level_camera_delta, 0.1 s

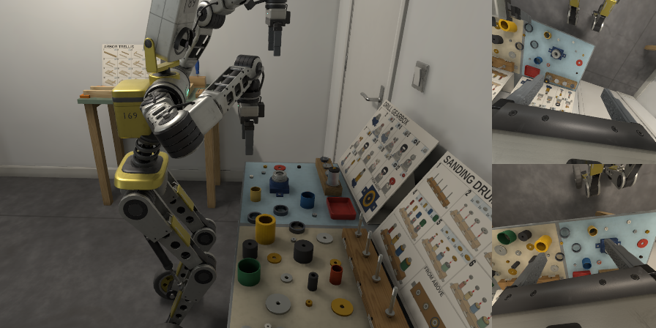R 5 381 946, 0 100 0, -8 0 100, 110. L 91 161 1197, 0 100 0, -8 0 100, 110. Base. Camera 613, 0 43 90, 100 0 0

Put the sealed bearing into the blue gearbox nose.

R500500500 L500500500 B508500508
